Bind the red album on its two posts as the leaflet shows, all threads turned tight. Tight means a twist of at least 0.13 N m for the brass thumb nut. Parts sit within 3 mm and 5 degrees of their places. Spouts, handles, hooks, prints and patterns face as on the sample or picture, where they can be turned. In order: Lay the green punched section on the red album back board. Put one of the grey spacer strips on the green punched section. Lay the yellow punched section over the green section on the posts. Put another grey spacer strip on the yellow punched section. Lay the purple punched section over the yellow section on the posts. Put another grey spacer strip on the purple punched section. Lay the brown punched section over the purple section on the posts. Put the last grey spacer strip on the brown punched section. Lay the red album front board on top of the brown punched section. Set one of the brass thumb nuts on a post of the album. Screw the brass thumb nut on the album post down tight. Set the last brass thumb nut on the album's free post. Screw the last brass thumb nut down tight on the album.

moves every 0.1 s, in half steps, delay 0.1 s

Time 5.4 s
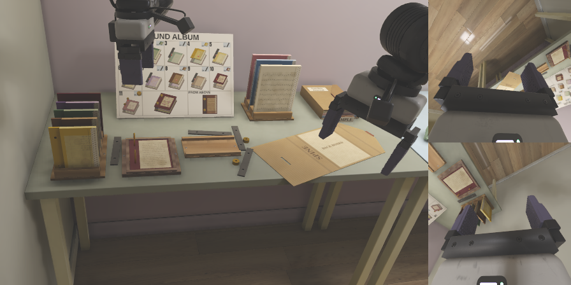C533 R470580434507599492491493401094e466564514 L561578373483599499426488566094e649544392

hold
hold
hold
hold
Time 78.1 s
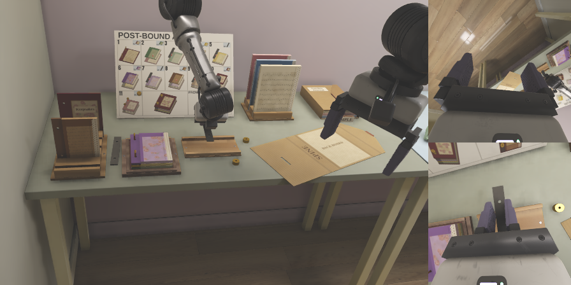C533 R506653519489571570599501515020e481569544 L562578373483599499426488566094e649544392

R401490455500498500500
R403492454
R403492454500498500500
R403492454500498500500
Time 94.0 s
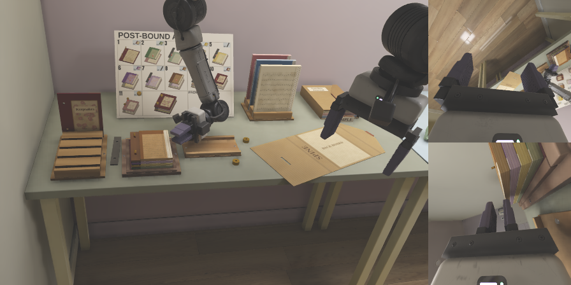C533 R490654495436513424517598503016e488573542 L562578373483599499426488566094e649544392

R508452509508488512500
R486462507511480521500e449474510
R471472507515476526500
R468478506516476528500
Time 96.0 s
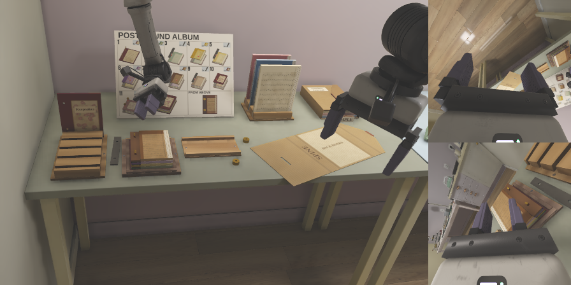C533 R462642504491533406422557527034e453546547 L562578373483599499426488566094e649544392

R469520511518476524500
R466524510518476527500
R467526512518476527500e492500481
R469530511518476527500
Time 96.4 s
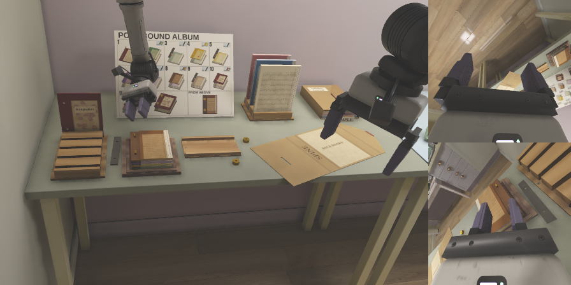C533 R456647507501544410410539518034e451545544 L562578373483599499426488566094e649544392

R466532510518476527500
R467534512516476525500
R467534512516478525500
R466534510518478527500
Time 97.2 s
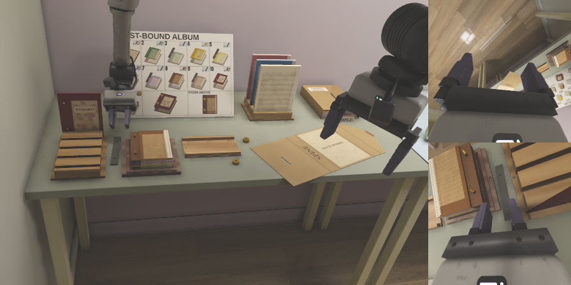C533 R443659511508564424400504493034e453549538 L562578373483599499426488566094e649544392

R491510504
hold
hold
hold
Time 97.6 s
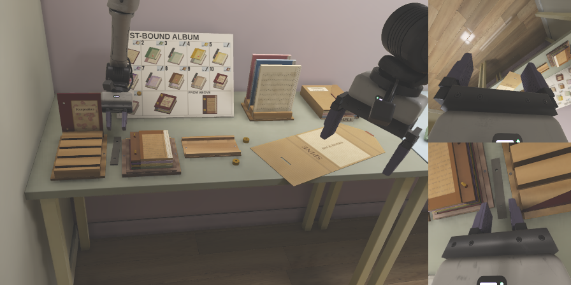C533 R441661512508567426401500489034e454551537 L562578373483599499426488566094e649544392

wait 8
R501512497
R501526494
R503532493
R502526496501500502500
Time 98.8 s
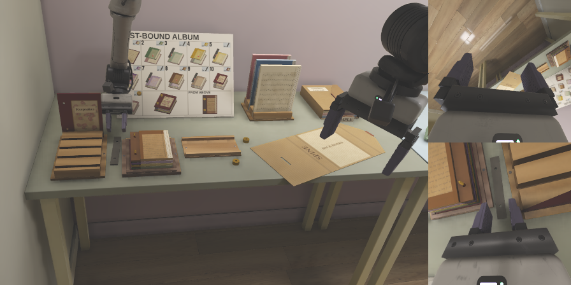C533 R441664511508567426401500489034e459556535 L562578373483599499426488566094e649544392

R500518500
R499514498
R499508498
R500504500
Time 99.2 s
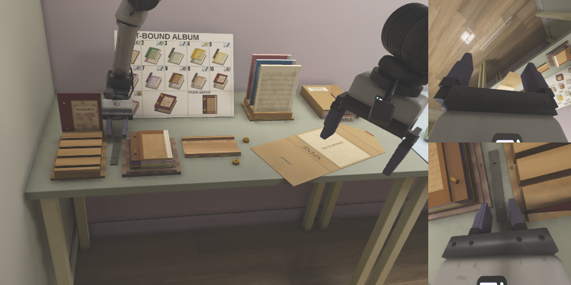C533 R441668510508567426401500489034e463560534 L562578373483599499426488566094e649544392

hold
R500500500500500500483
R500500500
R498502501
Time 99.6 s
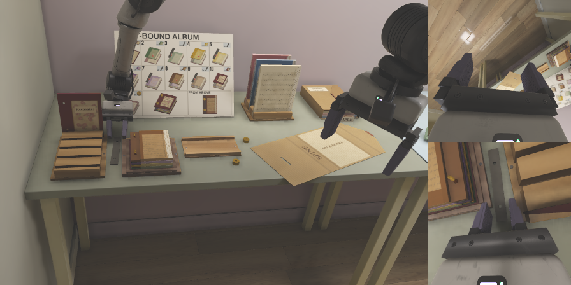C533 R441668511508567426401500489034e463560534 L562578373483599499426488566094e649544392

R500502500
hold
hold
hold
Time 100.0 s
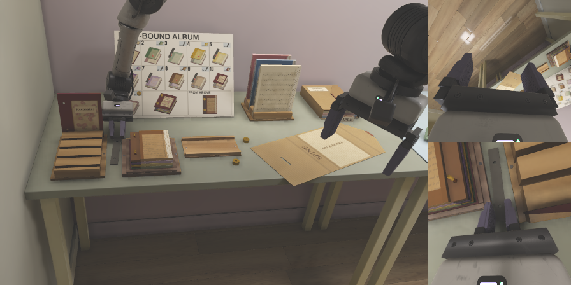C533 R441669511508567426401500489021e464561534 L562578373483599499426488566094e649544392

hold
R500482500500500500496
R500460500
R497436502
R505428497
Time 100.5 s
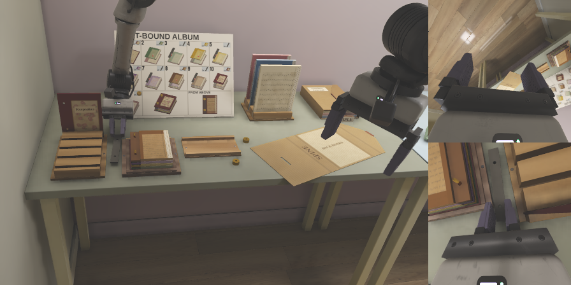C533 R441664511507567427401499489021e454551537 L562578373483599499426488566094e649544392

R531432482499496498500
R553446468499492498500
R566466462499492498500
R560480463499492498500
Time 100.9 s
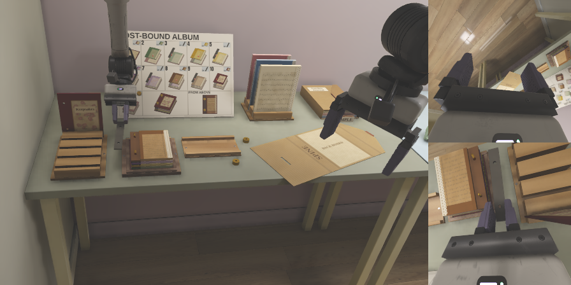C533 R448651506510567427401500486020e445538541 L562578373483599499426488566094e649544392

R544500476
R526512485500496500500
R513514494
hold
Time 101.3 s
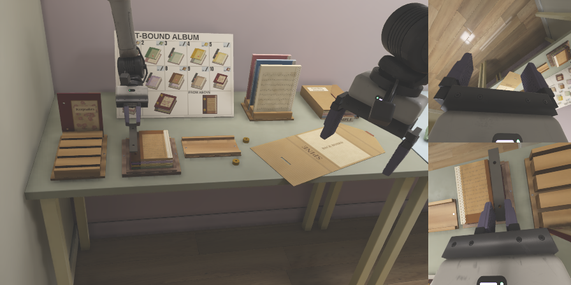C533 R456651502513567427402500483020e445539540 L562578373483599499426488566094e649544392

hold
hold
hold
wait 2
R500506500
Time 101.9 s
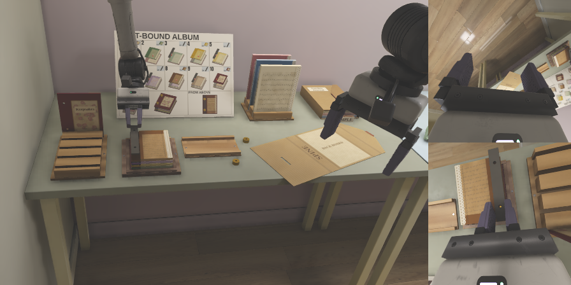C533 R456652502513567427402500483020e445539540 L562578373483599499426488566094e649544392

R500512500
R502514499
R502512499
R498512501
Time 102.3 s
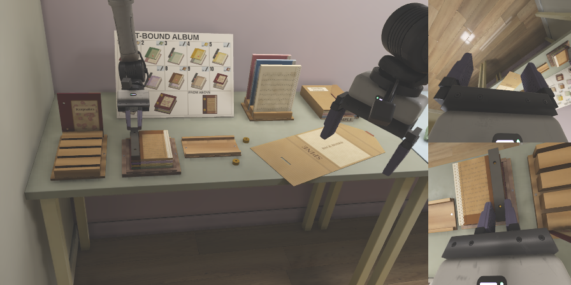C533 R457654502513567427402500483020e447541539 L562578373483599499426488566094e649544392

R498510501
R500506500
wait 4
R501502497
R503502498
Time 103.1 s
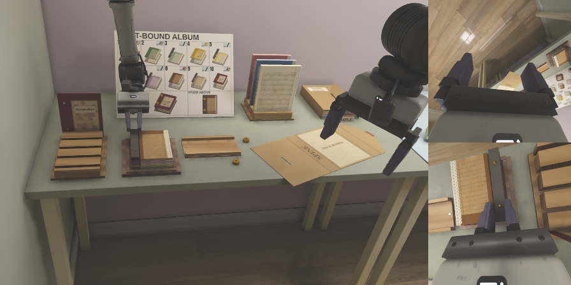C533 R456655502513567427402500482020e447543539 L562578373483599499426488566094e649544392

hold
hold
R499500498
R497500499
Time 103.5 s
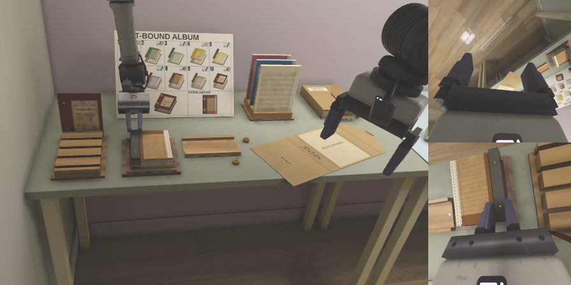C533 R457655502513567427402500483020e448543539 L562578373483599499426488566094e649544392

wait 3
R501500497
hold
R502500499
hold
hold
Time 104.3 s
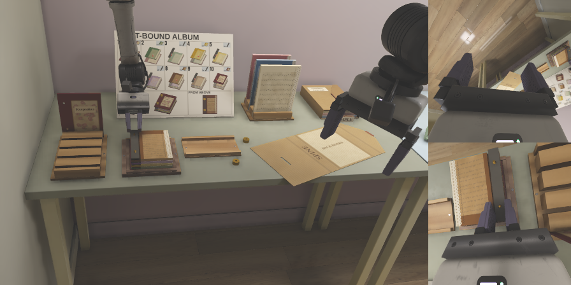C533 R457655502513567427402500483020e448543539 L562578373483599499426488566094e649544392

R500500500
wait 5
R498500501501500502510
R498500501501500502509
hold
hold
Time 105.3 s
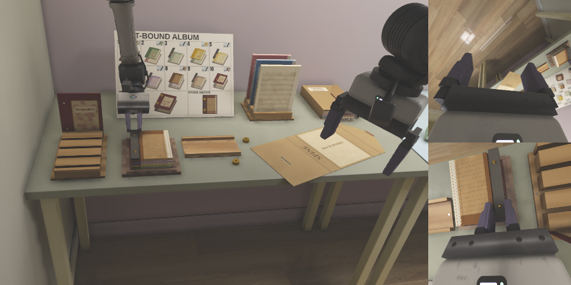C533 R456655502512568427402499483026e447543539 L562578373483599499426488566094e649544392

hold
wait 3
R498486501500504500494
R497474502500510500500
R489474505498520501500
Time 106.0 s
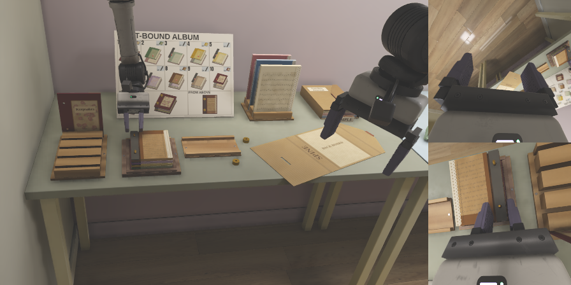C533 R456654502511568427401499484029e446540540 L562578373483599499426488566094e649544392

R486484507498530501500
R484490508498536501500
R481492508497538502500e504498514
R481492508497538502500
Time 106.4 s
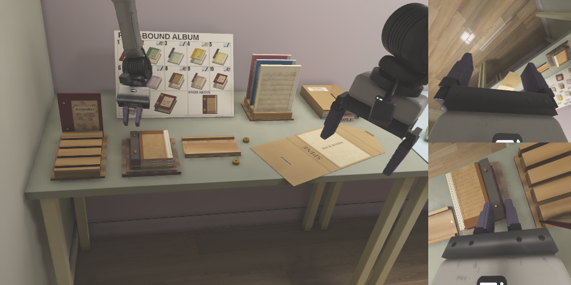C533 R453650503495567426400498506023e447538545 L562578373483599499426488566094e649544392

R483492506497538502500
R482490509497538502500
R482490509497538502500
R482492509497538502500
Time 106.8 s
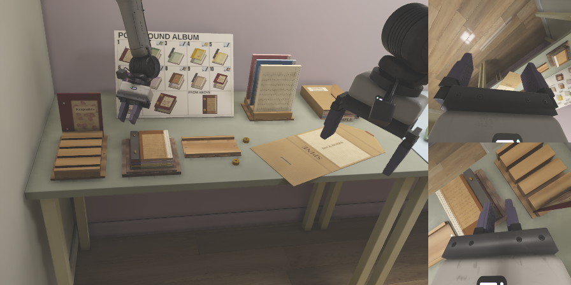C533 R449649505474565429405498532023e448538548 L562578373483599499426488566094e649544392

R482492509498538501500
R482490509497538502500
R483490511497538502500
R483492511497538502500
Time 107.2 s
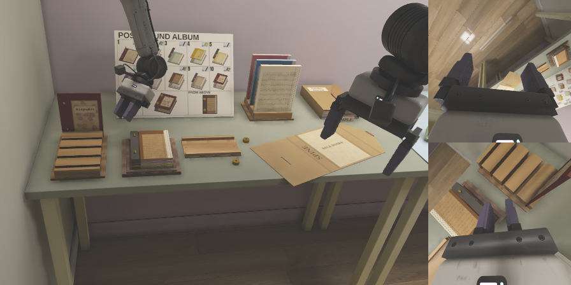C533 R446647507455563437418497557023e449539549 L562578373483599499426488566094e649544392

R485492510498538501500
R483490511498538501500
R482490509497538502500
R483492511497536502500
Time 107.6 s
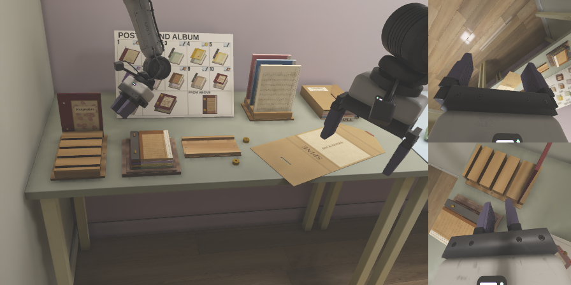C533 R442645509439562451436498577023e449539550 L562578373483599499426488566094e649544392

R486492512497536502500e501506494
R486490512497538502500
R485490510498538501500
R486492512498538501500
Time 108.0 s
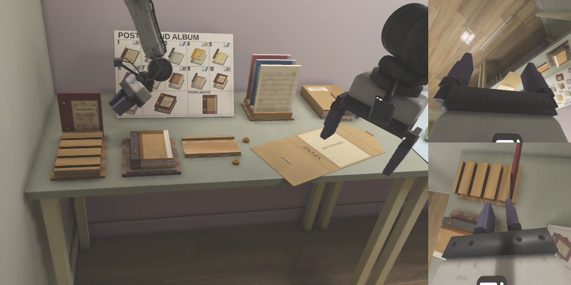C533 R439643511427560467458499591023e450540550 L562578373483599499426488566094e649544392

R487492513498534501500
R489494509498528501500
R491496508499520503500
R495498503499512503500
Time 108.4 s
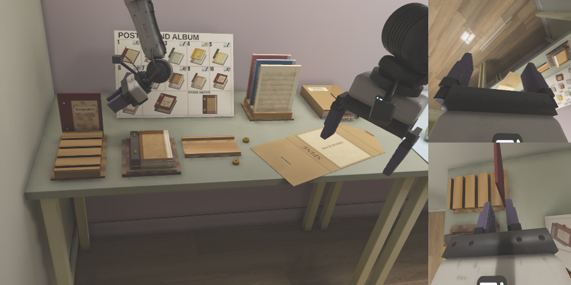C533 R437641514421559483479500598023e450541549 L562578373483599499426488566094e649544392

hold
hold
hold
hold
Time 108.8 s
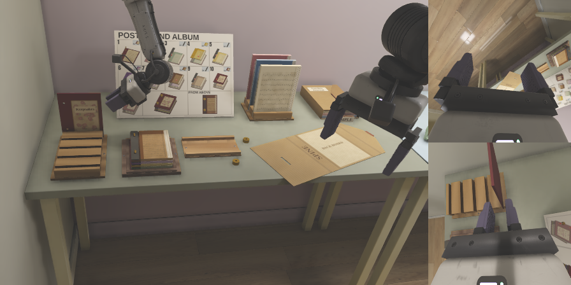C533 R436641514420558486483500599023e450541549 L562578373483599499426488566094e649544392

R486510497
R472520494
R461528492
R461528492
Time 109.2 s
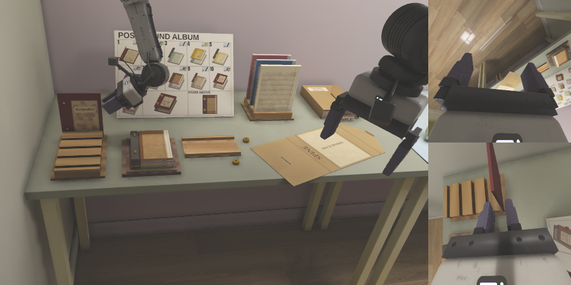C533 R431645513420558486483500599023e451543548 L562578373483599499426488566094e649544392

R462528494
R468524495499500498495
R481516496
R492506498500500500495
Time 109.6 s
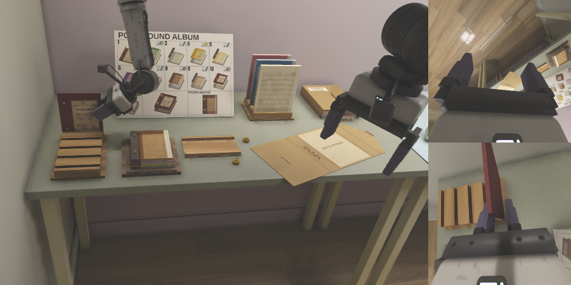C533 R425650512420559486483501599023e452546545 L562578373483599499426488566094e649544392

R497502499
hold
R500500500500500500495
hold
R500500500500500500495
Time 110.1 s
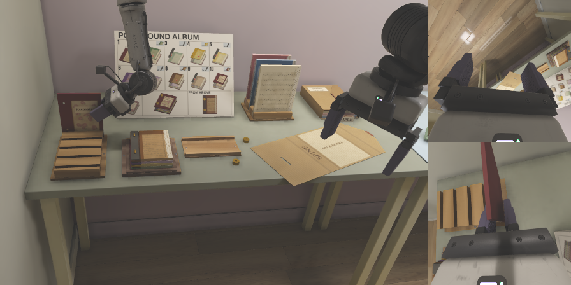C533 R425650512420559486483500599018e452546545 L562578373483599499426488566094e649544392

hold
R500500500500500500496
hold
R500500500500500500496
